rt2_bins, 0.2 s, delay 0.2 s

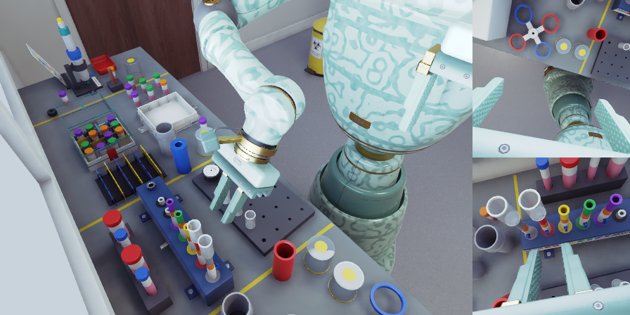R 590 12 168, 54 -3 -84, -5 -100 0, 25. L 444 257 410, 0 0 -100, 0 -100 0, 110. Base. Camera 768 296 657, -41 -55 -73, -77 64 -4

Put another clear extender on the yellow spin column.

0 106 124 104 128 127 131 196 128 128 128 128 128 128 0 128 128 128
